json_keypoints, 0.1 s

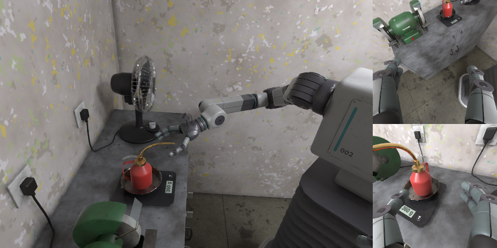R 393 -584 1039, 90 -27 -34, -28 -96 0, 104, tips 0 -61 146, 12 60 147, -12 60 147. L 455 63 1188, 27 -70 -66, -96 -20 -19, 126, tips 0 75 145, 12 -74 147, -12 -74 147. Camera 847 -21 1610, -59 -59 -55, -73 68 5
{"right": {"points": [284.7, -552.1, 1080.4, 410.5, -524.8, 1039.6, 375.3, -643.5, 1039.3], "thumb": [0.0, -61.0, 145.7], "index": [11.5, 59.7, 146.9], "middle": [-11.5, 60.1, 146.8]}, "left": {"points": [421.6, 146.8, 1266.9, 384.4, 48.2, 1174.0, 524.9, 77.1, 1201.9], "thumb": [0.0, 75.2, 145.4], "index": [11.5, -74.1, 146.5], "middle": [-11.5, -74.1, 146.5]}}

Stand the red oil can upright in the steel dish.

{"done": true}
